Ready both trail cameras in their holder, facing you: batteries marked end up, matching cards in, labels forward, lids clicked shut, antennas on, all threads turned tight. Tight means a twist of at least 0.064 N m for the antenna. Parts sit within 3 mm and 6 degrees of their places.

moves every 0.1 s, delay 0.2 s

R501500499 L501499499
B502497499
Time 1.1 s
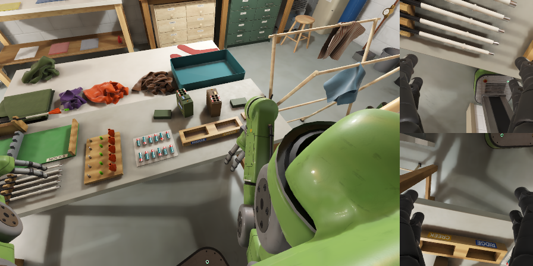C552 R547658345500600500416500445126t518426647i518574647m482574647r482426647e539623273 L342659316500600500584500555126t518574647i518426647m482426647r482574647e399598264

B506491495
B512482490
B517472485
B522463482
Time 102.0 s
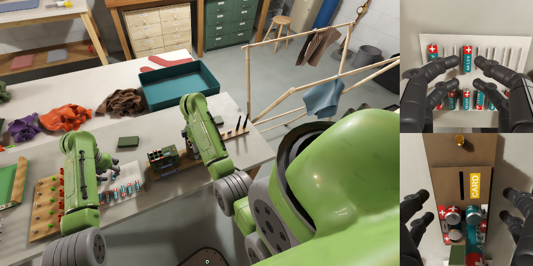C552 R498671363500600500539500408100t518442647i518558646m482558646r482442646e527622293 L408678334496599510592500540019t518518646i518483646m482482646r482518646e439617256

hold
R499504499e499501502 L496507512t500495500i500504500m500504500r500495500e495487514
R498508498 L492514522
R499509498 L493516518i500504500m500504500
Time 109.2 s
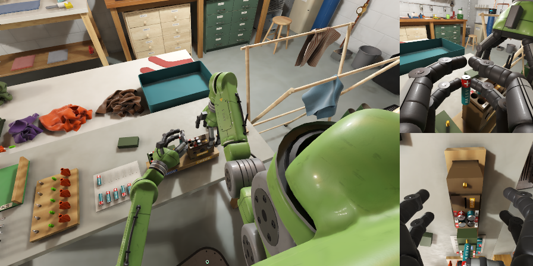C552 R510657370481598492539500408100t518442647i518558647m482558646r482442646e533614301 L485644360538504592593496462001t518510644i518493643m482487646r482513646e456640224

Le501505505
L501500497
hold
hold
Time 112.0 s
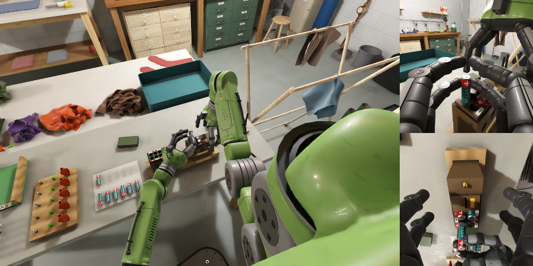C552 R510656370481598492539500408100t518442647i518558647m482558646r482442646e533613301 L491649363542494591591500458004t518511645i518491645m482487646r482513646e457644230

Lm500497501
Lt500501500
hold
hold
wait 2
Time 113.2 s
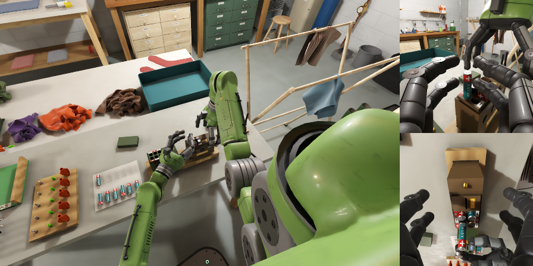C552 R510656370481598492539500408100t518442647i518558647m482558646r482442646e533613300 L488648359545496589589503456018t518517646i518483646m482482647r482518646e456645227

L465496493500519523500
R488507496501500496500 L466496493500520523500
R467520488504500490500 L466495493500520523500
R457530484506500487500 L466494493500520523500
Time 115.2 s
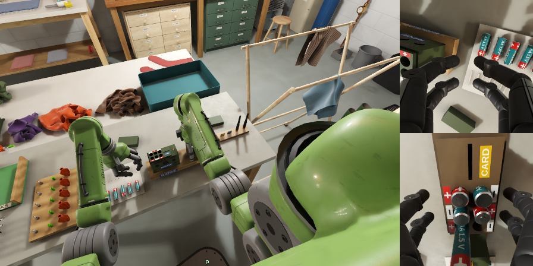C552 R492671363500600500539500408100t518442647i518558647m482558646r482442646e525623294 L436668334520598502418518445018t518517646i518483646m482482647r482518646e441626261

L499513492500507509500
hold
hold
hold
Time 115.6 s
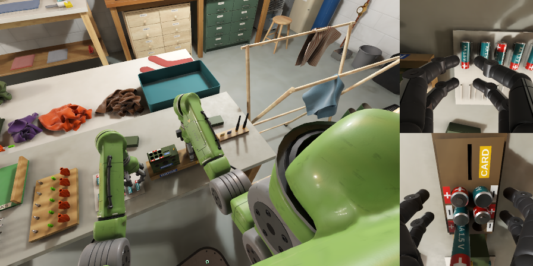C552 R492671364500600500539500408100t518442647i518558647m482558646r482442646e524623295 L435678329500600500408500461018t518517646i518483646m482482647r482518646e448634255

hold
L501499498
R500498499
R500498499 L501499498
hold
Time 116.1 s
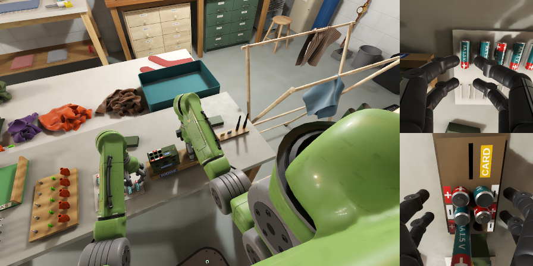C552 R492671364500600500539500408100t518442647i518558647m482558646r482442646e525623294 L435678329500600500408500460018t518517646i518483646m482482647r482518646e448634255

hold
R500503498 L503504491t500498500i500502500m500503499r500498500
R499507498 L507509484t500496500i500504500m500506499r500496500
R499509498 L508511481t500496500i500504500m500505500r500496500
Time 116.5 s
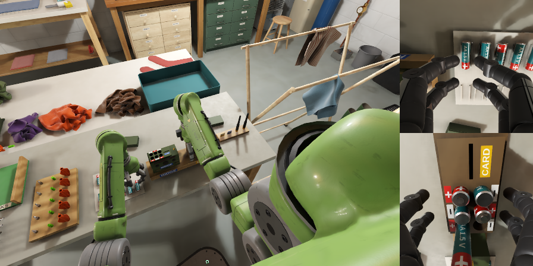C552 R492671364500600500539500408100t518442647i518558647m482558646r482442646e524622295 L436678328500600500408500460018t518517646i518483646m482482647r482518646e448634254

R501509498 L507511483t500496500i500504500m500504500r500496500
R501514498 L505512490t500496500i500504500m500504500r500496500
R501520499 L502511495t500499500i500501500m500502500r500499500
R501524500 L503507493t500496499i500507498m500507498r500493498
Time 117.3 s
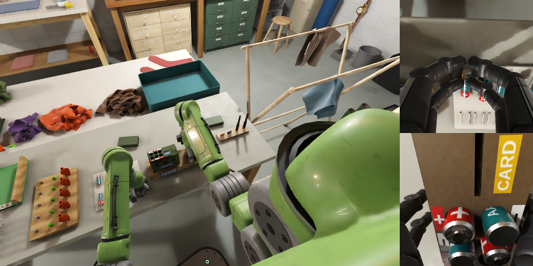C551 R492680365500600501539501408100t518442647i518558647m482558646r482442646e525626295 L441686317500600500408500460003t518510646i518491646m482490646r482512646e451640244

Lt500502501m500500501r500499501
Lt500502501
Lr500498501
R501503497 Lt500503500i500496500m500498500r500501500
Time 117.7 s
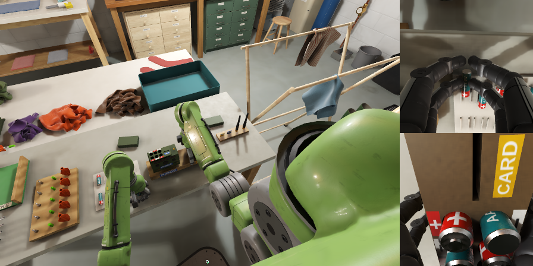C551 R492680365500600501539501408100t518442647i518558647m482558646r482442646e524627295 L442685314500600500408500460002t518510647i518491646m482489647r482511647e452641240

R501484497 L501501499t500506500i500493500m500494500r500505500
R501462498 Li500494500m500493499r500506499
R500448500
R499446500 Lm500498500r500502500
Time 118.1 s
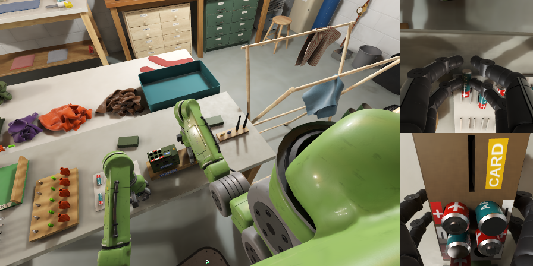C552 R492675364500600500539500408100t518442647i518558647m482558646r482442646e525626294 L442686314500600500408500460011t518514647i518487646m482486647r482514647e452641239

R495452505 L501501494501501500500
R488461513 L501504491501502500500m500501500
R478480525 L501504494m500501500r500499500
R472496533
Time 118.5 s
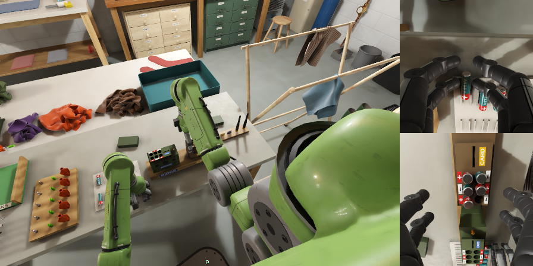C551 R491654366500600501539501408100t518442647i518558647m482558646r482442646e523615298 L442686313500600500408500461016t518516646i518484647m482483647r482517647e452641238

R481501523
hold
R500500498
hold
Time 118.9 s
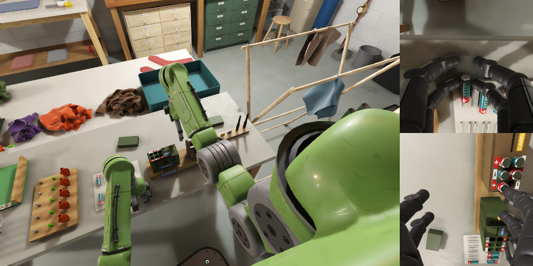C552 R482652376501600499539499408100t518442647i518558647m482558646r482442646e516609309 L443687312500600501408500462016t518516646i518484647m482484646r482515646e453642236

R501500498 Lt500497500i500503500m500502500r500498500
R500505499 Lt500498500i500502500r500499500
R499510500 Lt500496498i500505498m500505498r500495498
R500512500 Lt500495498i500508497m500508497r500491497
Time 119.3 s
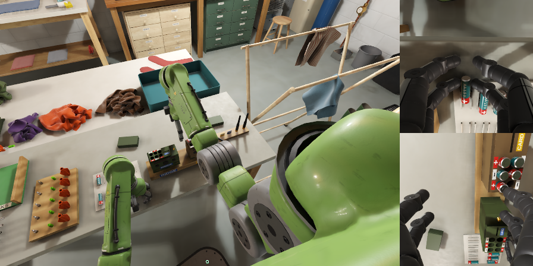C551 R482652376500600500539500408100t518442647i518558647m482558646r482442646e516609310 L443687312500600501408500462013t518515646i518485647m482485646r482515646e452642237

R500511499 Lt500495498i500508497
R501515497i500498501 Lm500507498
R501517497i500497501 L500496500500499499500
R501515498i500497502 L499476506499497496500i500501500
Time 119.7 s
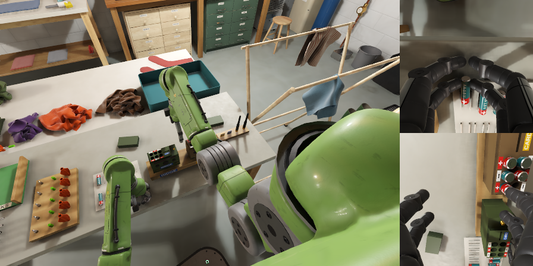C551 R482655377501600500539499408102t518442647i518560645m482558646r482442646e515611310 L443687312500600501408500462001t518509644i518493644m482486645r482512646e452642237

R501510497 L497457514498494493500e492485529
R501498496501500502500i500495503 L495454524497491489500
R501484496 L494460531496488486500
R500481488501500506500i500497502 L493460534495486484500
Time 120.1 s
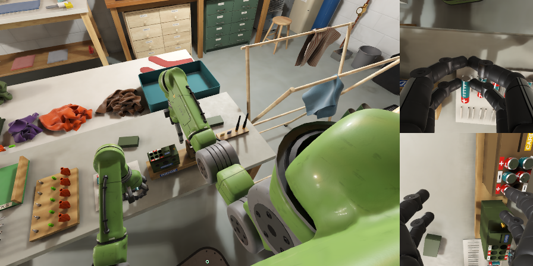C551 R482657377502600498540497408101t518442647i518559645m482558646r482442646e515611311 L442675316508600499411506456000t518509644i518494644m482487646r482512646e450639243

R499492470498500510500i500501500 L493457534495485482500
R498505458496500512500 L494456534496484481500
R497510455495500512500i500502499 L494456534496482480500
R497509466496500509500 L496463531495482479500
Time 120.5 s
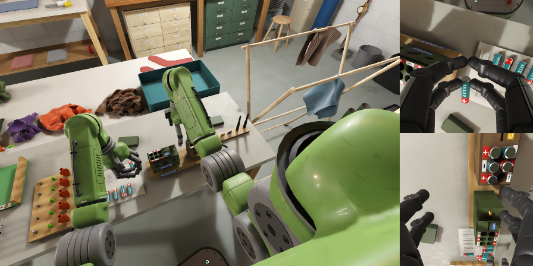C552 R481653367492600496540500408098t518442647i518556648m482558646r482442646e519612305 L440657331533594496426523437000t518509644i518494644m482487646r482512646e442620259

R499505484497500505500 L499474524495481479500
L504484516495480478500
R499500499499500500500 L508491509495480478500
L511496504495481478500
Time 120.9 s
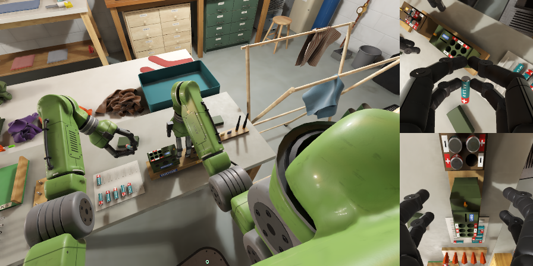C552 R480656357481598492540500408100t518442647i518558647m482558646r482442646e524619295 L440643344561579502456536417000t518509644i518494644m482487646r482512646e431605272

L513499500495481477500
R501499498 L514501498495481477500
L514502498495480478500
L514501499494480478500
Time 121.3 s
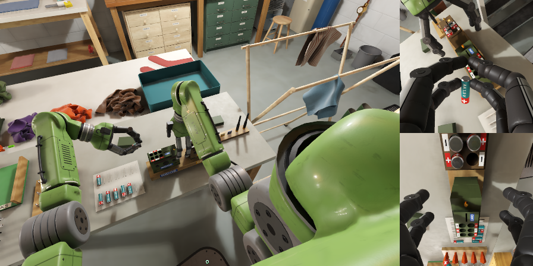C552 R480656356481598491540500408100t518442647i518558647m482558646r482442646e524618295 L445640346582555518495537407000t518509644i518494644m482487646r482512646e429609267

L514502499494481478500
L514502499495481477500
L515502499495481477500
L518504501495482479500
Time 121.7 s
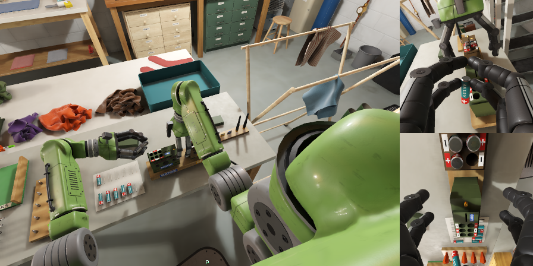C552 R480656357481598491540500408100t518442647i518558647m482558646r482442646e524618296 L452640347587529539534523409000t518509644i518494644m482487646r482512646e432621256

L522509505496484481500
L519511506498488486500
hold
L502502500
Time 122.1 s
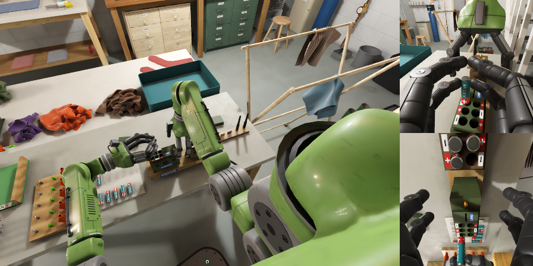C552 R480656357481598491540500408100t518442647i518558647m482558646r482442646e524618296 L459643350580507560560502420000t518509644i518494644m482487646r482512646e441630244

L500500499500500500500
hold
hold
L501501498500500499500
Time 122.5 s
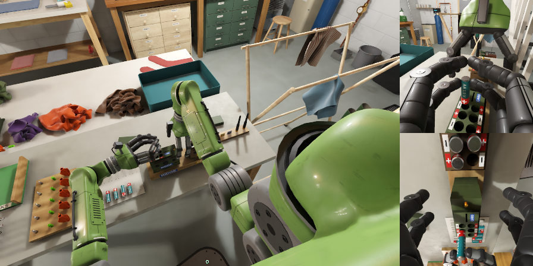C552 R480656357481598491540500408100t518442647i518558647m482558646r482442646e524618296 L461644350578505562562500421000t518509644i518494644m482487646r482512646e442632241

L501504499
L500505499501500499500
L500504499
L500504499
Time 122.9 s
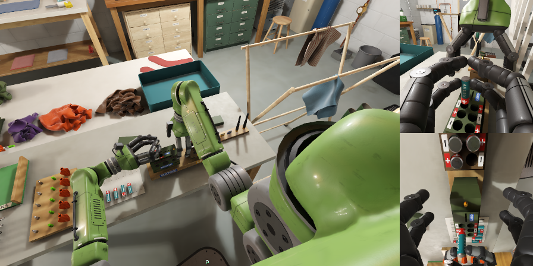C552 R480656357481598491540500408100t518442647i518558647m482558646r482442646e524619296 L461645351578504562562500421000t518509644i518494644m482487646r482512646e442632241

L500504499
L500503498
L500502498
hold
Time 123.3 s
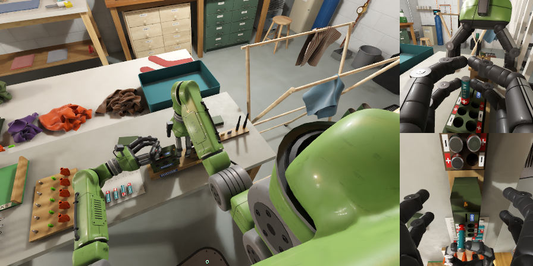C552 R480656357481598491540500408100t518442647i518558647m482558646r482442646e524618296 L461647351578503562562500421000t518509644i518494644m482487646r482512646e442633242

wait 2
Lt500502501i500498501m500504499r500496499
Lt500506502i500493502m500499500r500501500
Lt500508502i500489503m500496501r500505501
hold
L501500499i500494501m500497500r500504500
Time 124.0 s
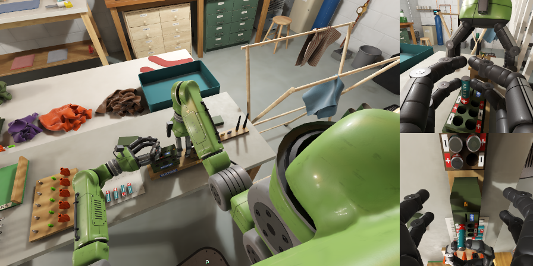C552 R480656357481598491540500408100t518442647i518558647m482558646r482442646e524619296 L460648350578503562562500421003t518511645i518492645m482486646r482513646e442633242

Lr500502500
Lt500501500
hold
hold
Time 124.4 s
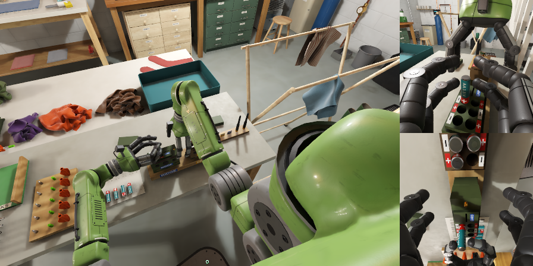C552 R480656357481598491540500408100t518442647i518558647m482558646r482442646e524618296 L461648350578503562562500421019t518517646i518483647m482482646r482518646e442633242

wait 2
L498499498
L491498493501502502500
L483496489502505506500
L482495492503511513500
L484494497505517520500
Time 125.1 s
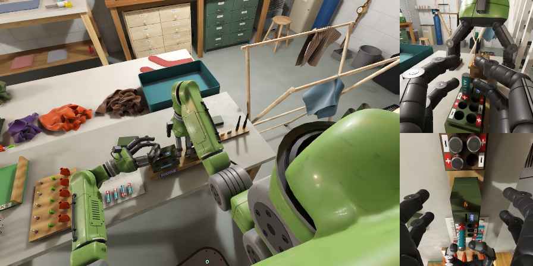C552 R480656357481598491540500408100t518442647i518558647m482558646r482442646e524618296 L458648349580505560560502420019t518518646i518483647m482482646r482518646e441633242

L485494500506520524500
L486494500506521524500
L486494499506520524500
L487494499506520525500
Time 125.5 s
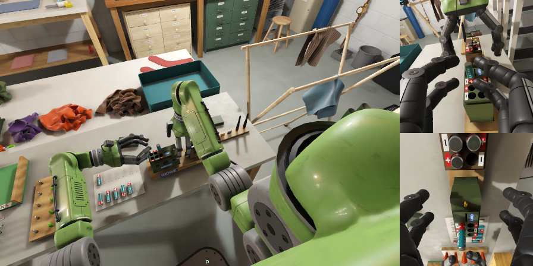C552 R480656357481598491540500408100t518442647i518558647m482558646r482442646e524619296 L451646347588526540535524409019t518518646i518483647m482482646r482518646e434625252

L487494499505520525500
L487494499506520524500
L487496498506520524500
L487499496506520524500
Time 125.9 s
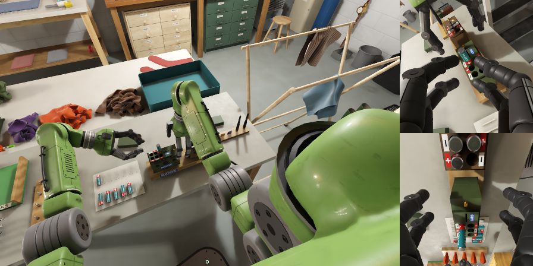C552 R480656357481598491540500408100t518442647i518558647m482558646r482442646e524619295 L444645346582555517494537407019t518518646i518483647m482482646r482518646e428613265

L487504492506520524500
R497501498501500499500 L486511488506520524500
R479513491503500493500 L484521482506520524500
R460525484505500488500 L483533475506520524500e516519484
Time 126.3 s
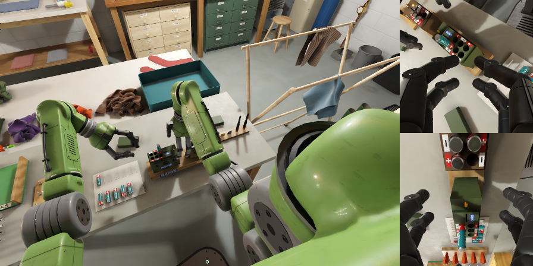C552 R480656356481598492540500408100t518442647i518558647m482558646r482442646e524618295 L438647344560580502453536419019t518518646i518483647m482482646r482518646e430605271

R457532483506500488500e484507499 L481542469506520524500e518528475
R465530486505501490500e478510498 L480546467506519524500e510520484
R480519491503501494500 L481548466506519524500
R494505497502500499500 L483544468507519523500
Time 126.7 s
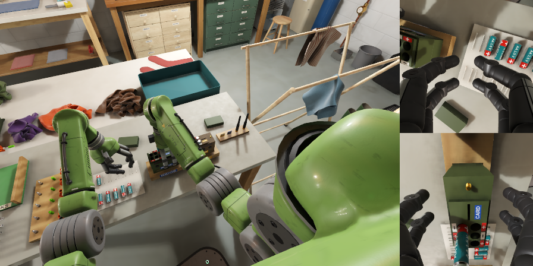C552 R466668351497600498540499408100t518442647i518558647m482558646r482442646e516621294 L429663333527596496421520441019t518518646i518483647m482482646r482518646e437614265

L491528479504512515500
hold
L501501499
Le498514505
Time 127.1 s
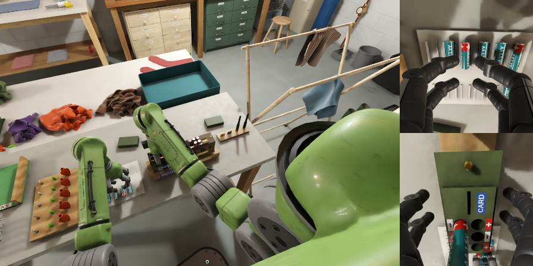C551 R462671350500600500540500408100t518442647i518558647m482558646r482442646e513624294 L422678323500600500408500461019t518518646i518483647m482482646r482518646e444627250

R500500500
L500499499
R501501499 L503502495t500495500i500505500m500504500r500496500
R501505500 L506507487
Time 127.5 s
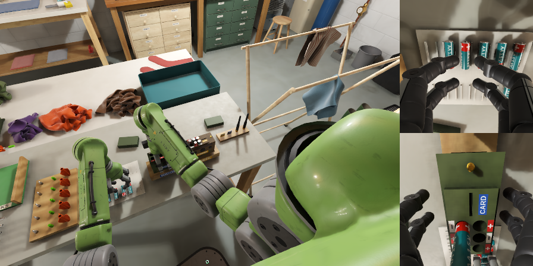C552 R462671350500600500539500408100t518442647i518558647m482558646r482442646e513624294 L422678322500600500408500461019t518518646i518483647m482482646r482518646e444628249

R500508500 L508510483i500505500m500504500r500495500
R499508499 L508511483t500496500i500505500m500504500r500495500
R500512499 L506511487i500503500m500504500
R501518499 L503511494t500497499i500504499m500504499r500496499
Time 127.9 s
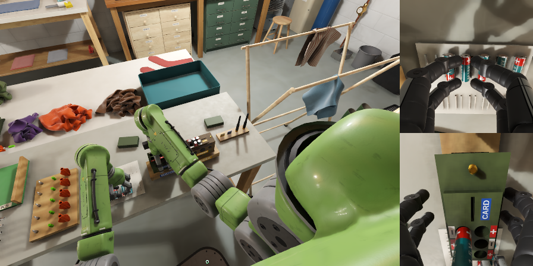C552 R462673351500600500539501408100t518442647i518558647m482558646r482442646e513625294 L424682318500600500408500461010t518513646i518487647m482486646r482513646e446630245

R501521499 L502509495t500499500i500501500m500501500r500499500
R501526499 L504505490t500498499i500503499m500502499r500497499
R502524498 L507501486t500495498i500508497m500507497r500493497
L508501483
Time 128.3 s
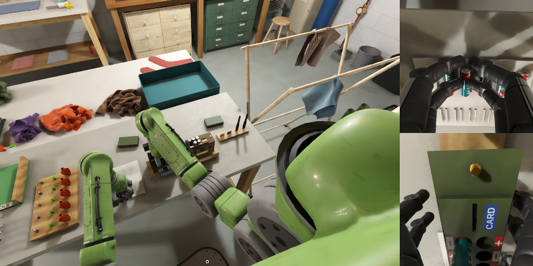C551 R461678352499600501539502408100t518442647i518558647m482558646r482442646e512626295 L426686315500600500408500461003t518510646i518491646m482489646r482510646e447633242

L506501487
R502510498 L503501494t500500501i500501499m500502499r500497499
Lt500500501
Lt500502501i500496501m500499501r500501501
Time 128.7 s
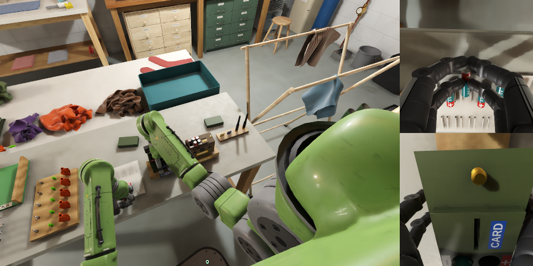C551 R461680352499600501539502408100t518442647i518558647m482558646r482442646e513628295 L428686309500600501408500461000t518507645i518494645m482491645r482509645e449634236

Li500496502m500500502
R502497498 Lt500508500i500491501m500493502r500508501
R502475498 Li500492501m500492502r500509501
R501454499 Lm500492501r500509501
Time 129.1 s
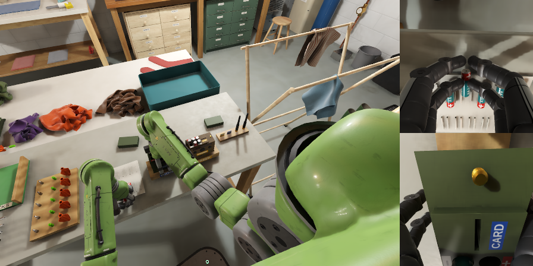C551 R461680352499600501539501408100t518442647i518558647m482558646r482442646e513628295 L428686309500600501408500460002t518509646i518491646m482490646r482510646e449634235

R501445499 Lm500497500r500503500
R498447501 L502499495500499500500m500501499r500499500
R492454508 L504503492500498500500
R483468519e481467522 L503504493e501502497
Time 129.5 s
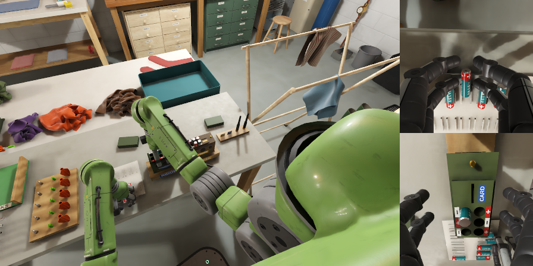C552 R462662351500600501539501408100t518442647i518558647m482558646r482442646e512621294 L429686308500600500408500460016t518516646i518484647m482482647r482518647e449634234

R474488532 L501503497500499500500
R476500530 L500501500
R487501515
hold
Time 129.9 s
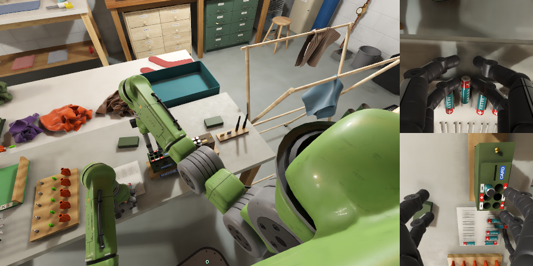C551 R453652362500600500540500408100t518442647i518558647m482558646r482442646e504609305 L429688306500600500409500458016t518516646i518484647m482484646r482516647e450635233

hold
R502499498
R501504499 Lt500496500i500505500m500504500r500496500
R500510500
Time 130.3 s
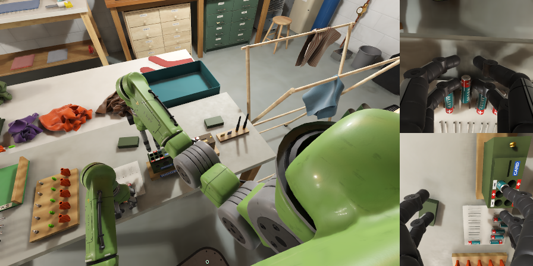C552 R452652363500600500540500408100t518442647i518558647m482558646r482442646e501608307 L430688306500600500409500458016t518516646i518484647m482484646r482516646e450635232

R500514500 Li500504500
R500515499 Li500503498m500504498r500496498
R502519498 Lt500497499i500506497m500508497r500492497
R502523497i500495502 Lt500497498
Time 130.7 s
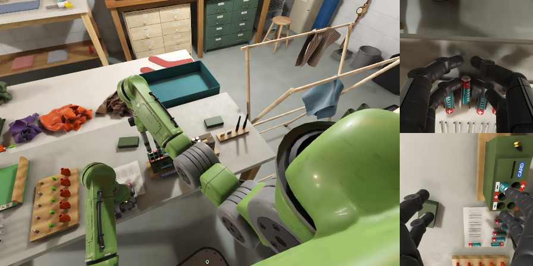C551 R451655364500600500540500408103t518442647i518561645m482558646r482442646e501609308 L429688306500600500409500458008t518512646i518488647m482486647r482514647e450635232

R502524497i500494503 L500488505500499498500
L502465512499496495500
R505506496i500493504 L504452523497492491500
R509486495502501504500i500492505 L505453535496488486500
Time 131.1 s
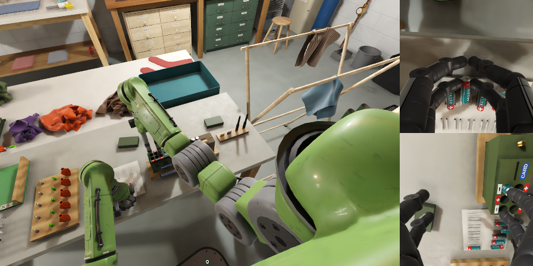C551 R451658365502600498540497408104t518442647i518562644m482558646r482442646e500609310 L430684308502600500410502457000t518509644i518493644m482487646r482513646e449635234

R524480495502501507500i500494504 L506456542496485482500
R544490491500500511500i500499501 L508457543496485481500
R558505486497500512500i500502499 L510457541496485482500
R562510484495500512500 L510457540496484482500
